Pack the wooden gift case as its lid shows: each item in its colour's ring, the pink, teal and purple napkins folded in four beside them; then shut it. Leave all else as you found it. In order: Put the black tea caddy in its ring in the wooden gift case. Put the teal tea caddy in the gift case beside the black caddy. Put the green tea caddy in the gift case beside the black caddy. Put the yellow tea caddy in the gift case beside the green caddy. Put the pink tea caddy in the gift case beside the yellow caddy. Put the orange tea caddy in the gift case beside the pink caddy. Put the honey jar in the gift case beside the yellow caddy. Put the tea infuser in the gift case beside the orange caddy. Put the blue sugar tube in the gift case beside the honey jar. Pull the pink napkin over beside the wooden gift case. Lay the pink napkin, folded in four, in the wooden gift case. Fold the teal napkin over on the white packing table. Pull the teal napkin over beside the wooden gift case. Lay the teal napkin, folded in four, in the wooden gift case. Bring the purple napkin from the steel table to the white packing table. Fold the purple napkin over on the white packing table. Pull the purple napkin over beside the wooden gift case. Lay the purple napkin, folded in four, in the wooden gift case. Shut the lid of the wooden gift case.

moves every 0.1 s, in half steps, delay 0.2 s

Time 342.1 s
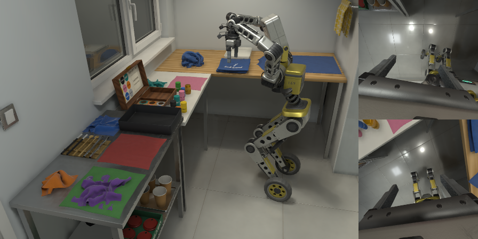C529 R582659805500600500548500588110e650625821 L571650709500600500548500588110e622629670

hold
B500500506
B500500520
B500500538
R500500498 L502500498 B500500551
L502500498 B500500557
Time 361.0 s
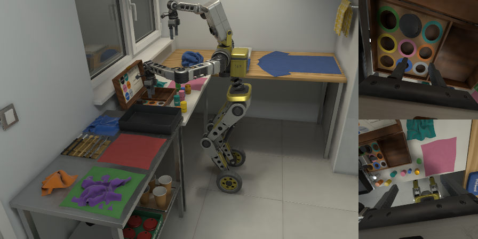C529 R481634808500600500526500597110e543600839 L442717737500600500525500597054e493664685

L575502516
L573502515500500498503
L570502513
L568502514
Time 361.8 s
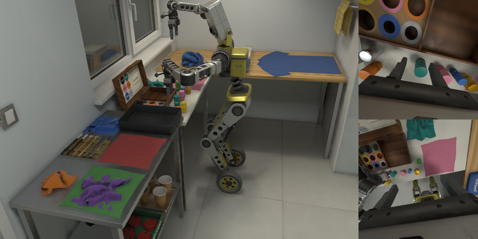C529 R481634808500600500526500597110e543600839 L473717743500600500525500597057e501665677

L528502506
L519502504
L511508502
L504516501
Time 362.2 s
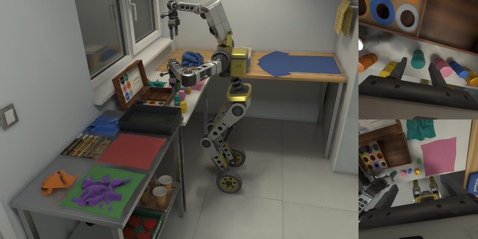C529 R481634808500600500526500597110e543600839 L479718744500600500525500597057e502665676

L502524502
L502530502
L502532500e500502500
L500530500
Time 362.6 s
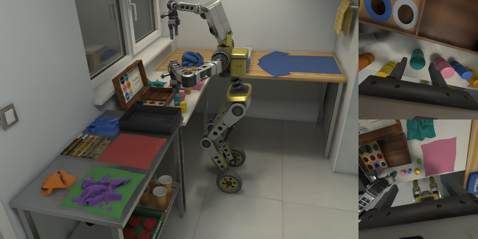C529 R481634808500600500526500597110e543600839 L480722745501600500525500597057e502667676

L500522500
L502516500
L500508500
hold
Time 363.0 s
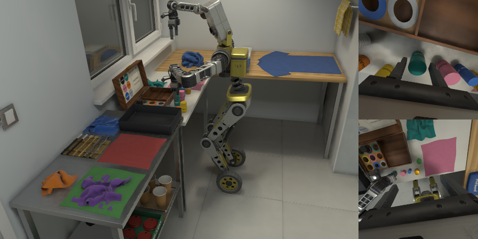C529 R481634808500600500526500597110e543600839 L480728745501600500525500597057e502667676

hold
L500500500500500500475
hold
hold
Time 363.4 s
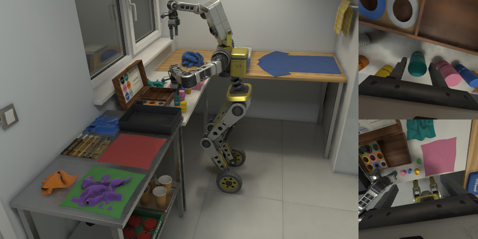C529 R481634808500600500526500597110e543600839 L480728745501600500525500597042e502668676

hold
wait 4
L500488500
L500472500
L500456500500502502500
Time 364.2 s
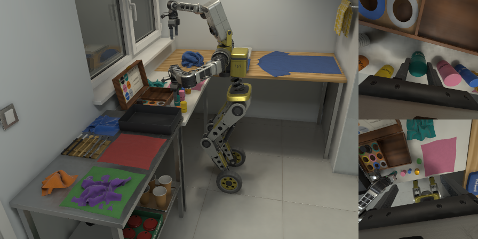C529 R481634808500600500526500597110e543600839 L480727745501600500525500597041e502667676

L500446500
L500446500
L498452500
L490464500
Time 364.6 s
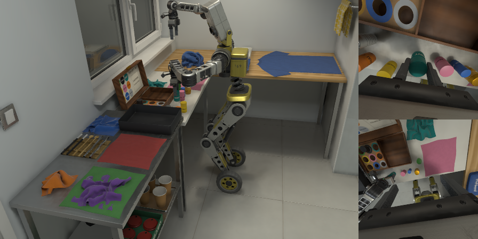C529 R481634808500600500526500597110e543600839 L480716745500600500526500597041e502664676

L480474502
L468486503
L457494501
L445498502
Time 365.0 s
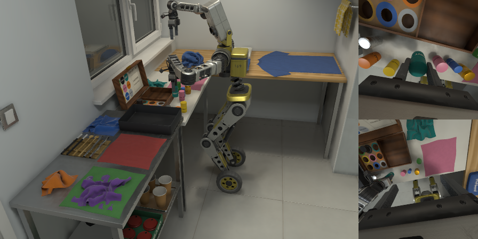C529 R481634808500600500526500597110e543600839 L476710745500600500526500597041e500663677

L435500504
L425500504e475496528
L417500504e472494533
L411502503e471496537
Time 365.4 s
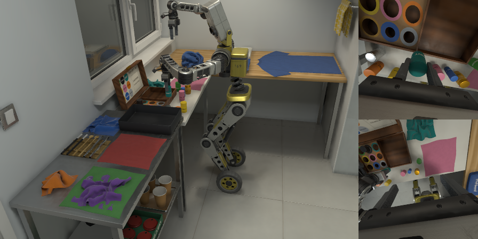C529 R481634808500600500526500597110e543600839 L462710745500600500526500597041e496662682

L409502503e470496541
L409500503
L413502505
L419504505
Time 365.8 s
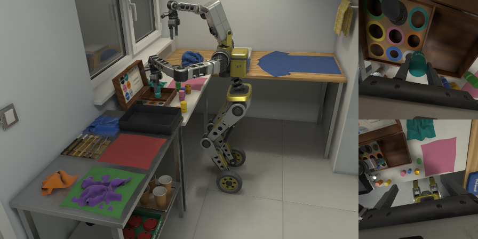C529 R481634808500600500526500597110e543600839 L442710746501600500526500597041e489662692

L427502504
L439502501
L453504502
L470506502
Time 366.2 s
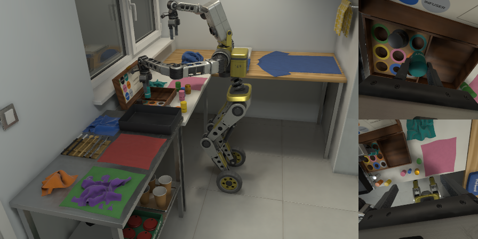C529 R481634808500600500526500597110e543600839 L426711747500600500526500597041e483662703

L484508501
L492514500
L494520499
L496524499
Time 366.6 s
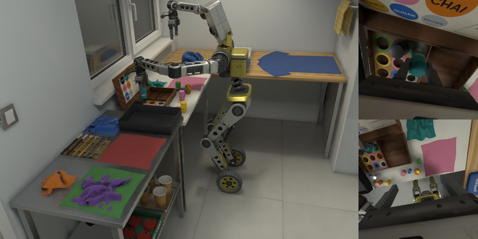C529 R481634808500600500526500597110e543600839 L421713747500600500526500597041e481663707

L498524500
L498520500
L498514500
hold
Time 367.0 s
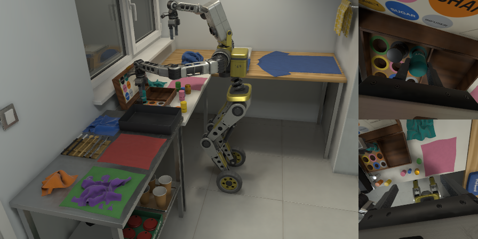C529 R481634808500600500526500597110e543600839 L420718747500600500526500597041e481665707

L500502500
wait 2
L500502500
L500506500
L500510498
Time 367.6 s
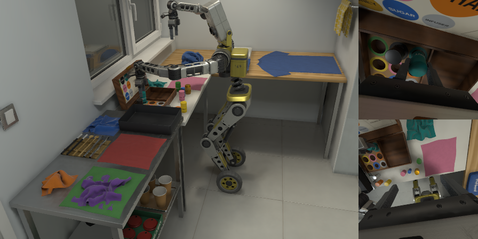C529 R481634808500600500526500597110e543600839 L420719747500600500526500597041e481666707

L500510498
L500510500
L500510500
L500510500
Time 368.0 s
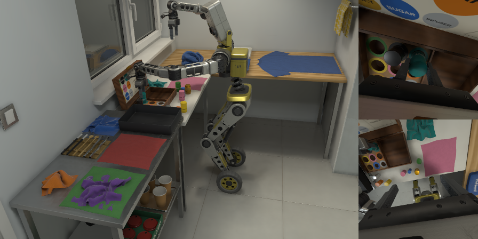C529 R481634808500600500526500597110e543600839 L420721747500600500526500597041e481667707

L500510500
L500510500
L500510500e500498500
L500510500e500494500
